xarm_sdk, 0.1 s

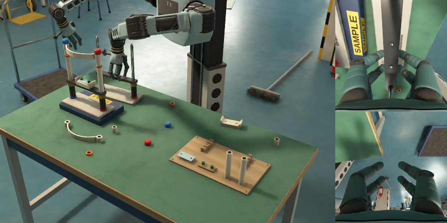R 433 -495 908, -37 -11 -92, 29 -96 -1, 29, tips 18 -23 131, 19 23 131, -19 23 131, -19 -22 131. L 329 -119 854, 1 0 -100, -83 -56 -1, 24, tips 19 20 130, 19 -20 130, -19 -20 130, -19 20 130. Base. Camera 977 1629 1787, -40 -75 -52, -88 47 0
right.set_servo_cartesian([433.0, -494.7, 908.4, -179.6, 22.7, 17.0])
right.set_gripper_position(224)
right.move_thumb(18.3, -23.1, 131.3)
right.move_index(18.6, 22.5, 130.8)
right.move_middle(-18.6, 22.7, 131.0)
right.move_ring(-18.6, -22.4, 130.7)
left.set_servo_cartesian([328.9, -119.1, 853.7, -179.5, -0.3, -56.0])
left.set_gripper_position(181)
left.move_thumb(18.6, 20.3, 130.5)
left.move_index(18.6, -19.7, 130.3)
left.move_middle(-18.6, -19.7, 130.2)
left.move_ring(-18.6, 20.1, 130.4)
base.move(0.0, 0.0, 0.0)

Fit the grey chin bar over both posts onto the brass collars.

right.set_servo_cartesian([433.4, -495.2, 907.9, -179.5, 22.7, 17.0])
right.set_gripper_position(225)
right.move_index(18.6, 22.6, 130.8)
right.move_middle(-18.6, 23.0, 131.0)
right.move_ring(-18.6, -22.7, 130.8)
left.set_servo_cartesian([329.0, -119.6, 851.2, -179.4, -0.4, -56.1])
left.set_gripper_position(79)
left.move_thumb(18.6, 20.3, 129.5)
left.move_index(18.6, -20.7, 130.3)
left.move_middle(-18.6, -20.7, 130.2)
left.move_ring(-18.6, 20.1, 129.4)
base.move(-0.1, 0.1, 0.0)
